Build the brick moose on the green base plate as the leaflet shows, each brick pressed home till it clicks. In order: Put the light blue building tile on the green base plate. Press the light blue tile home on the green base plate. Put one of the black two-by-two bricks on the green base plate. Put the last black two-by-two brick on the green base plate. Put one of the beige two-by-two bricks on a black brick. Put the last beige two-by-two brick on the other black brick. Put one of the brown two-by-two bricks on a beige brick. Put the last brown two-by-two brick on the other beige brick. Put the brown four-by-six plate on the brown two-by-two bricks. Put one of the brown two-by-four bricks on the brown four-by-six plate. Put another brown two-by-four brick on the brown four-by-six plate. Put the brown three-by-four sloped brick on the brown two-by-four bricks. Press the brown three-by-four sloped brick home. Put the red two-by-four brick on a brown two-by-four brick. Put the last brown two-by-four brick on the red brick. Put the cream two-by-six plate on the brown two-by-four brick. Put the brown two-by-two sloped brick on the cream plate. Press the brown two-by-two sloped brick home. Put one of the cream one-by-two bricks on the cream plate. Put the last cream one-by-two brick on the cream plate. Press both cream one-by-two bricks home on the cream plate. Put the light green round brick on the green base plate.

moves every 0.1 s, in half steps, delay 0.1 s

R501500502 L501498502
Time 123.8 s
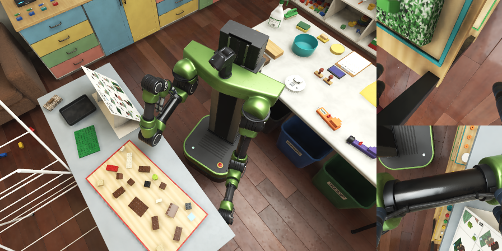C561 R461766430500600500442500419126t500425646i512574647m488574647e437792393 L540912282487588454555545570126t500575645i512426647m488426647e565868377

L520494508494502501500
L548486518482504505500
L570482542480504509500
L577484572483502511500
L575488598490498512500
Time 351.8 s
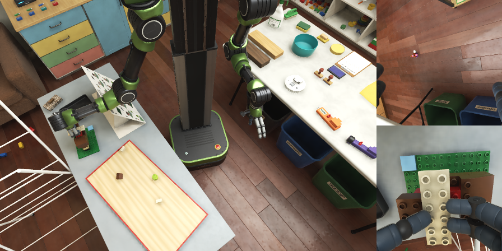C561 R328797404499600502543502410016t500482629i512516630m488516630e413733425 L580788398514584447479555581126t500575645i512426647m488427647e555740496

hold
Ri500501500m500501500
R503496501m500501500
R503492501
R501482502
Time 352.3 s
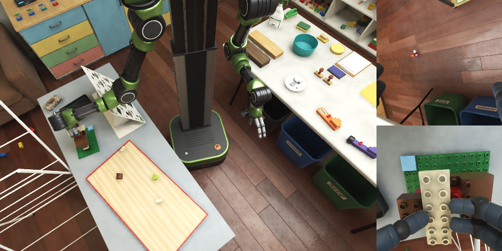C561 R328797404499600502544502410021t500480629i512518630m488518630e413733425 L580788398514584447479555581126t500575645i512426647m488427647e555740496

R501472502m500501500
R515460490500496500500
R537452467500486500500
R569456438501470502500
R594468412504452503500
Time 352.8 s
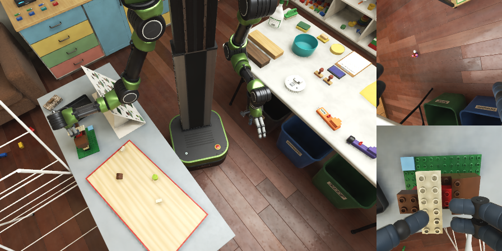C561 R331790401499600502547502412021t500480629i512519630m488519630e415734425 L580788398514584447479555581126t500575645i512426647m488427647e555740496

R615486396504440503500
R622500388504430503500
R622512388504428503500
R620522389502426504500
R620530389502426504500
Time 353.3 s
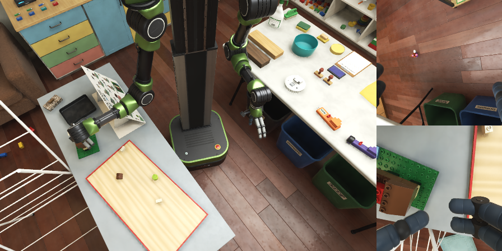C561 R354789378495600504581506442021t500480629i512519630m488519630e432740426 L581788398514584447479555581126t500575645i512426647m488427647e555740496

R619538392500426504500
R616548393500430504500
R613562397499434503500
R602574407499444503500
R586586423498456501500
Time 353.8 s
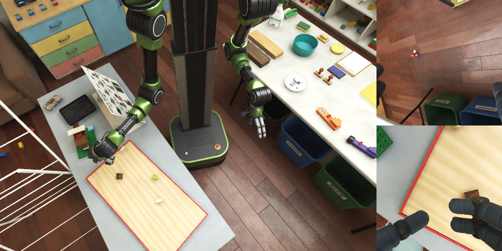C561 R379799355490600502599510490021t500480629i512519630m488519630e443742428 L581788398514584447479555581126t500575645i512426647m488427647e555740496

R561586445498470501500
R539578466
R518558483497494499500
R506532494
hold
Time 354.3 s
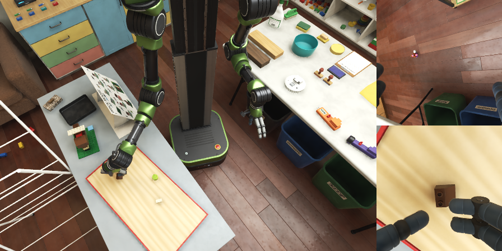C561 R389815345489599500599511507021t500480629i512519630m488519630e445742425 L580788398514584447479555581126t500575645i512426647m488427647e555740497

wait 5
R499498503
hold
hold
hold
R499518503t500503500i500497500m500496500
R496536502t500505498i500497499m500497499
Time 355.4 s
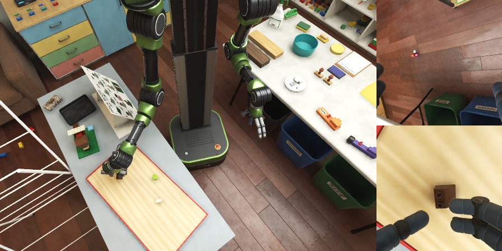C561 R389815345490599500599510507021t500480629i512519630m488519630e445742424 L580788398514584447479555581126t500575645i512426647m488427647e555740497

R496544502t500503500i500497500m500497500
R498538501t500505497i500496498m500496498
R501526502t500511494i500491496m500491496
R501516502t500501500i500499500m500499500
R501508502t500496503i500502502m500502502
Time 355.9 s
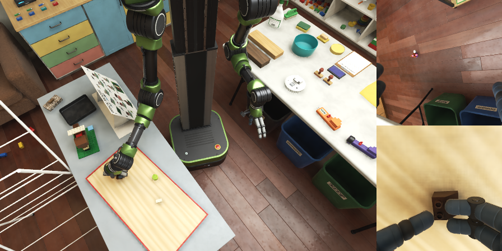C561 R389822345490599500599510507012t500486627i512514629m488515629e444741422 L580788398514584447479555581126t500575645i512426647m488427647e555740496

hold
hold
hold
Rt500504500i500496500m500496500
Ri500495500m500495500
Rt500505500
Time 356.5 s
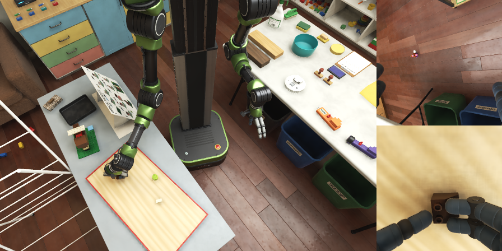C561 R389824345490599500599510507013t500485629i512514630m488514630e444741421 L580788398514584447479555581126t500575645i512426647m488427647e555740497

Rt500504500i500495500m500495500
Rt500504500i500495500m500495500
Rt500505500i500495500m500495500
Rt500504500i500496500m500496500
Rt500504497i500497498m500497498
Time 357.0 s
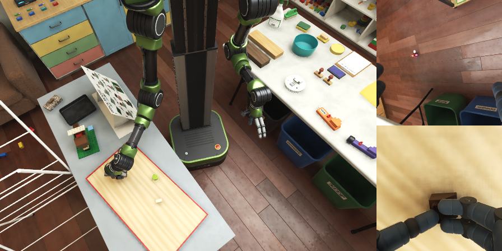C561 R389824345490599500599510507000t500491629i512507631m488508631e444741421 L581788398514584447479555581126t500575645i512426647m488427647e555740497

Rt500509493i500493495m500493495
Rt500513490i500490493m500490493
hold
hold
R502488504
R500472504
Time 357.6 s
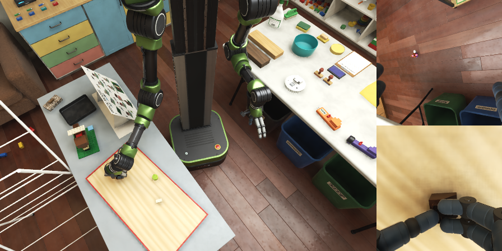C561 R389824345490599500599510507000t500491629i512507631m488507631e444741421 L581788398514584447479555581126t500575645i512426647m488427647e555740496

R494438510498504501500
R483410518500514500500
R467396536500540500500
R456400548500568500500
R448416555500590500500
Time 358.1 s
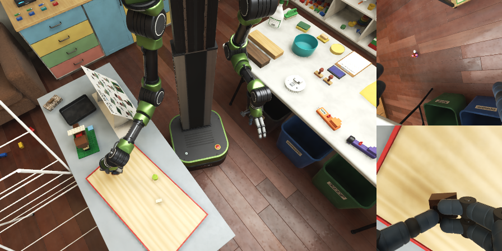C561 R385809349490599500599510494000t500491629i512507631m488507631e445742425 L581788398514584447479555581126t500575645i512426647m488427647e555740497

R445432554500600500500
R448448550502602499500
R448456550502602499500
R444462548500602500500
R435466544495602503500
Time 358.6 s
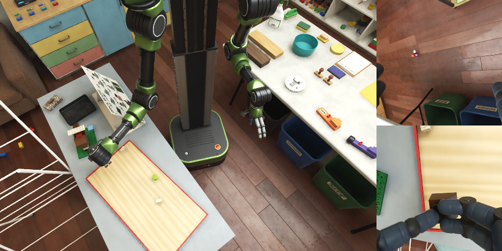C561 R374797360493600506572510431000t500491629i512507631m488507631e438739418 L580788398514584447479555581126t500575645i512426647m488427647e555740496

R410474527484598508500
R387480513473594514500
R377486507465592516500
R380490509463592515500
R394492518462594513500
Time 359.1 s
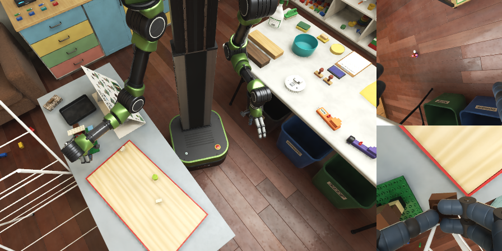C561 R353792364487599496509497400000t500491629i512507631m488507631e423733411 L580788398514584447479555581126t500575645i512426647m488427647e555740497

R406492523463594511500
R419492527464594505500
R427492529467594502500
R439492535469596496500
R446490540471596493500
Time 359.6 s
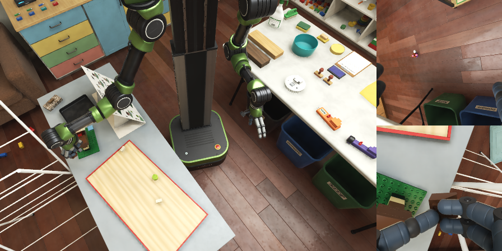C561 R335792367476596484450474417000t500491629i512507631m488507631e410727413 L580788398514584447479555581126t500575645i512426647m488427647e554740497

R455490544473596487500
R464488548474596485500
R472486553476596481500
R479486559481596476500
R485484562482596471500
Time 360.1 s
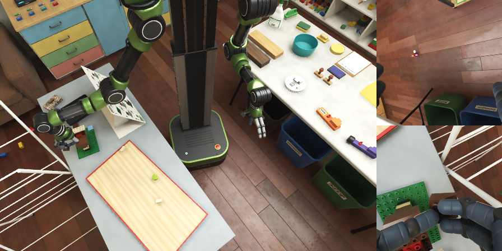C561 R326790376472595485408469476000t500491629i512507631m488507631e402724419 L580788398514584447479555581126t500575645i512426647m488427647e555740496

R493482567485596467500
R501480574486594465500
R507480582489592463500
R517480593495590460500
R523484599498590458500
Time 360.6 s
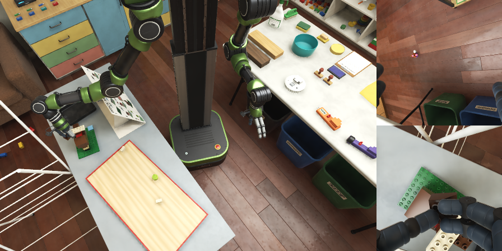C561 R324786392488599490414495551000t500491629i512507631m488507631e399725429 L580788398514584447479555581126t500575645i512426647m488427647e554740496

R516490594499584464500
R502502580499576473500
R489514560499558485500
R481524542501538493500
R485526524
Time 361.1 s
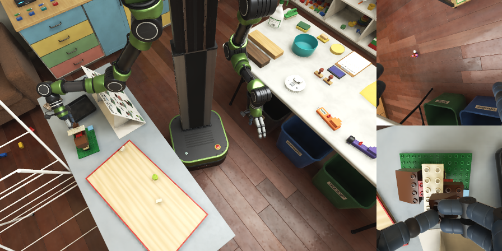C561 R326786409505599490454511588000t500491629i512507631m488507631e401728439 L580788398514584447479555581126t500575645i512426647m488427647e555740496

R491520509
R499514503
R501510502
R503508501
R503506501
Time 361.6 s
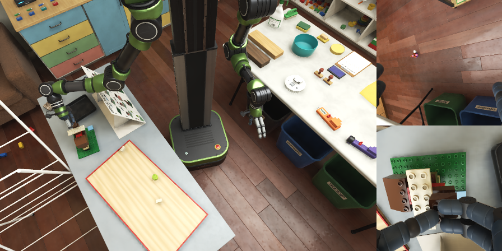C561 R324790411505599491459510590000t500491629i512507631m488507631e400727440 L580788398514584447479555581126t500575645i512426647m488427647e555740496

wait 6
R503498501
hold
hold
R504500503498502501500
R505500502497504499500
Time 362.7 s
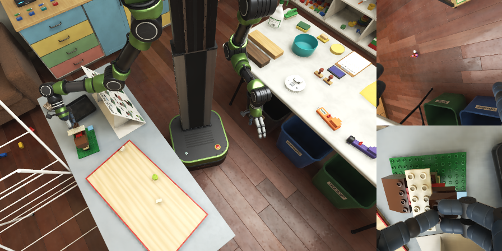C561 R324791411505599491459510590000t500491629i512507631m488507631e400728440 L580788398514584447479555581126t500575645i512426647m488427647e555740496

R505504502
R503508501
R503514501
R503514501
R503516501
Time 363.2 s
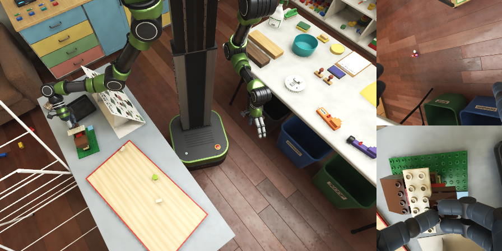C561 R325793411505599490460512591000t500491629i512507631m488507631e400728441 L580788398514584447479555581126t500575645i512426647m488427647e555740496

R503516501
R504514503
Rt500514489i500491495
R502510504
hold
hold
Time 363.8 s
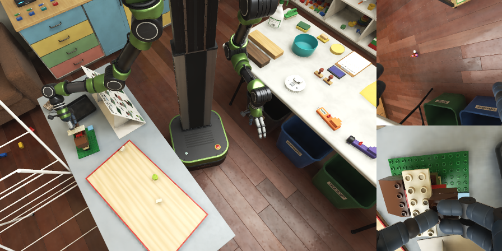C561 R325794411504599489460512591000t500490629i512507630m488507630e400727441 L581788398514584447478555581126t500575645i512426647m488427647e555740496

R501500502t500511493i500493497m500493497
R501494502t500504498i500498499m500498499
R501492502t500499500i500501500m500501500
Rt500498500i500502500m500502500
Rt500496500i500504500m500504500
hold
Rt500498500i500504500m500503500
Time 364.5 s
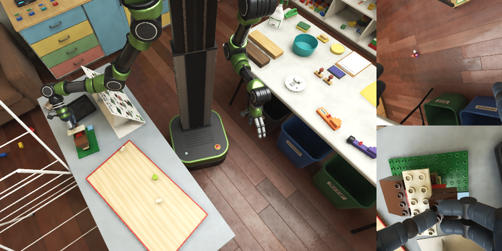C561 R324794411505599490460512591003t500488629i512508630m488508630e400728441 L580788398514584447479555581126t500575645i512426647m488427647e555740496

Ri500503501m500502501
R504498498501500502500m500502501
R504498495504500503500
R508500494
R507506496504500503500
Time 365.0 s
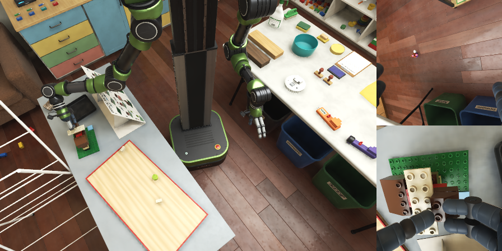C561 R325793410504599491460510591008t500486629i512512630m488512630e401728440 L580788398514584447479555581126t500575645i512426647m488427647e555740496

R506510499
R503512501
R503514501
R504518500
R504518498i500502502m500502502
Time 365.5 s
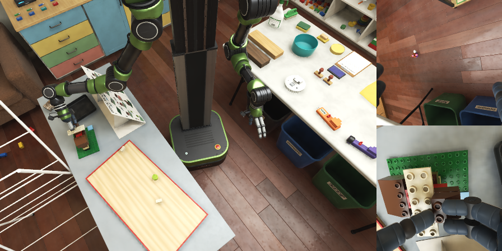C561 R325795410503600492460509591007t500486629i512511629m488511629e401729440 L581788398514584447479555581126t500575645i512426647m488427647e555740496

Rm500503503
R505516497i500503504m500503504
Ri500504505m500504505
Rm500505506
Ri500505506
Rm500506506
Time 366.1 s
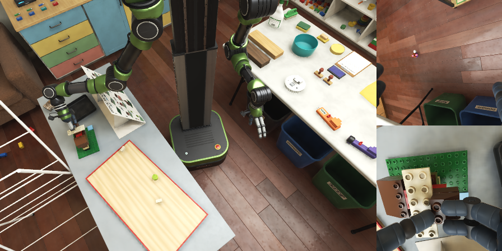C561 R325795410502600492460508591007t500486629i512510628m488510628e401728440 L581788399514584447479555581126t500575645i512426647m488427647e555740496

R505520497i500505505m500505506
R505522497i500505505m500505506
hold
Rm500506506
Ri500506506m500506507
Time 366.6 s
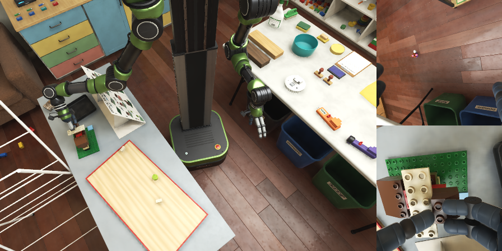C561 R325795411502600492460508591008t500486629i512512629m488512629e401728440 L581788399514584447478555581126t500575645i512426647m488427647e555740496

hold
Rm500507507
Ri500506506m500507507
R504518495i500507506
R504510495m500507507
R504502495i500507506m500508507
R503494496m500507507
R502486499
R503480501m500505504
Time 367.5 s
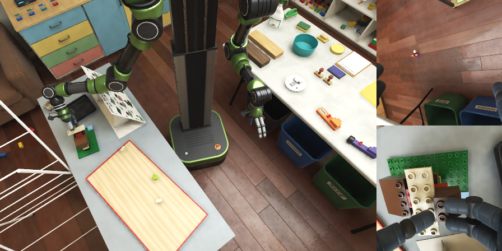C561 R325794410503600492460508591010t500486629i512514633m488514633e402729440 L581788398514584447478555581126t500575645i512426647m488427647e555740496

R501478502i500502501m500504502
R503476501i500496497m500499498
R517472489i500495495m500495495
R544466468500502500500i500495496m500495495
R577466441m500496496
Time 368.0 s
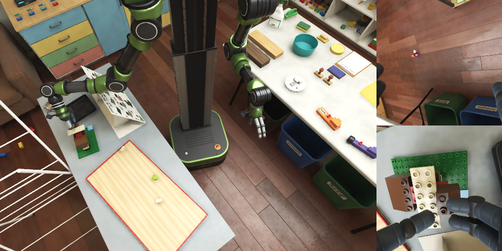C561 R326790410503600492460509591012t500486629i512515633m488516634e403729440 L580788398514584447479555581126t500575645i512426647m488427647e554740496

R606474419i500499499
R624482405499502498500
R631490401499504498500
R633496400
R633502400499504498500
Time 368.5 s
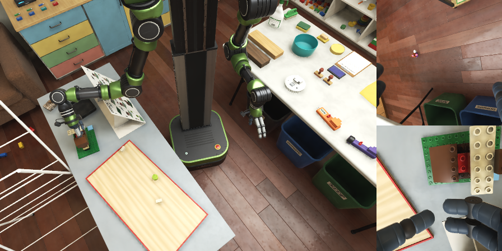C561 R346784393503600492462509592009t500486629i512513631m488513631e421738436 L580788398514584447479555581126t500575645i512426647m488427647e555740496

R632506398497504499500
R632508398497504499500
R633510400497504499500
R633510400497504499500
R631514401497504499500
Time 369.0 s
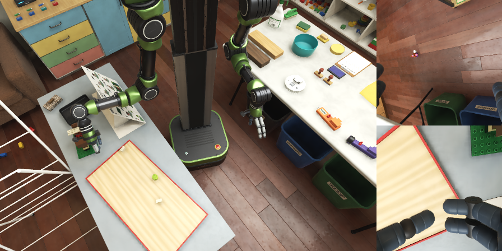C561 R374786371503600492465509593009t500486629i512513631m488513631e439743436 L580788398514584447479555581126t500575645i512426647m488427647e555740496

R630516399497504499500
R628520400497504499500
R630522399497504499500
R630526399497504499500
R629530402497504499500
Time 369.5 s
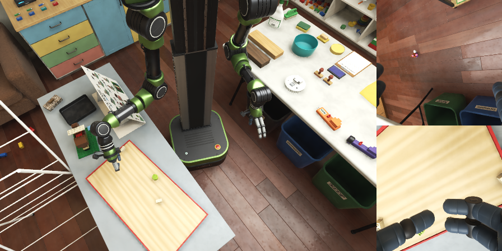C561 R401789349503600491467509594009t500486629i512513631m488513631e448744438 L581788398514584447479555581126t500575645i512426647m488427647e555740496

R629534402497504499500
R627538403497504499500
R625544402497504499500
R623552403497504499500
R613562411
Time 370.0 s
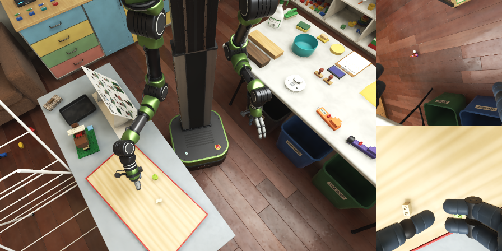C561 R429797328503600491470509595009t500486629i512513631m488513631e449744432 L581788398514584447479555581126t500575645i512426647m488427647e555740496

R599572422
R574574443497502499500
R547568464
R525552482
hold
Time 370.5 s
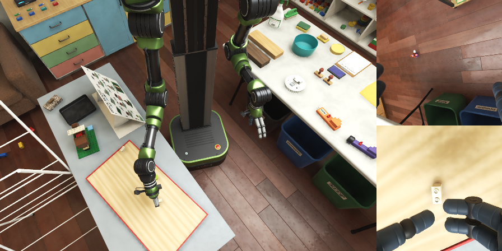C561 R448812313503599490472510595009t500486629i512513631m488513631e451741420 L581788398514584447479555581126t500575645i512426647m488427647e555740497

R502512499500500500500
hold
hold
hold
hold
hold
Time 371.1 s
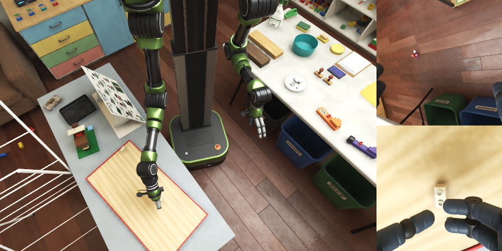C561 R449815312503599490472510595009t500486629i512513631m488513631e451741418 L581788398514584447479555581126t500575645i512426647m488427647e555740497

hold
R498498501
hold
hold
R499498503
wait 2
R499518503
R498536501500502500500
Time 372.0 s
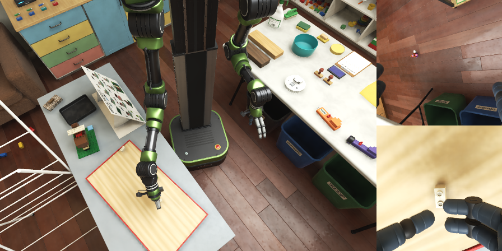C561 R449815312503599490472510595009t500486629i512513631m488513631e451741418 L581788398514584447479555581126t500575645i512426647m488427647e555740497

R498544501
R498538501
R499528503
R501518502
hold
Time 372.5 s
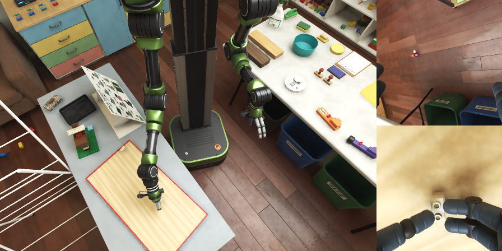C561 R449823312503599490473510596009t500486629i512513631m488513631e451740415 L581788398514584447479555581126t500575645i512426647m488427647e555740497

hold
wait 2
Rt500505500i500495500m500495500
hold
Rt500505500i500495500m500495500
Rt500505500i500495500m500495500
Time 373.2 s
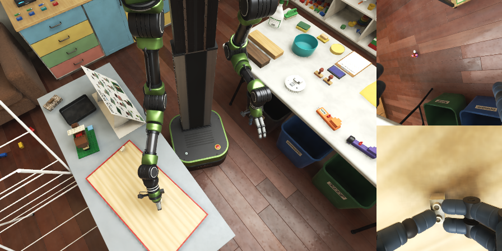C561 R449824312503599490473510596003t500490629i512510631m488510631e451739414 L581788398514584447479555581126t500575645i512426647m488427647e555740497

Rt500502499i500498499m500498499
Rt500503497i500497498m500497498
Rt500506496i500495497m500495497
hold
hold
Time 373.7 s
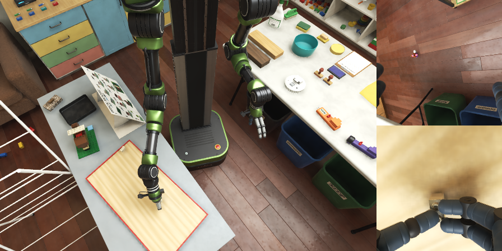C561 R449824312503599490473510596000t500491629i512508631m488508631e451739414 L581788398514584447479555581126t500575645i512426647m488427647e555740497

R498488501t500507496m500494497
R497470504t500508496i500494497
R492438506500494500500
R486410512500482500500t500509494i500493496m500493496
R472398519500456500500
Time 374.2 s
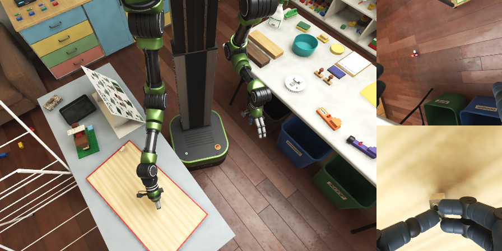C561 R448818312503599490471510595000t500491630i512508631m488508631e451740416 L581788398514584447479555581126t500575645i512426647m488427647e555740497

R462402527500428500500
R456420528500408500500t500510493i500492496m500492496
R458436527500398500500
R459450524502396499500t500511492i500491495m500491495
R460458523502394499500
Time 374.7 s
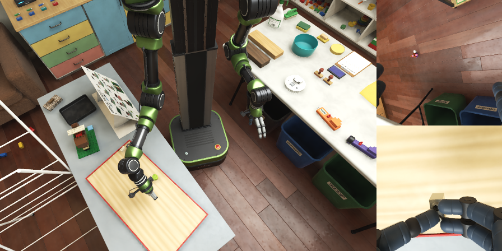C561 R440801317507600493425510566000t500491630i512508631m488508631e447740417 L581788398514584447479555581126t500575645i512426647m488427647e555740497

R460464523501396497500t500512491m500490494
R460466523500396500500
R458472511496398502500t500513491i500490494
R453476493490400507500
R448486466480404517500t500514489i500489493m500489493
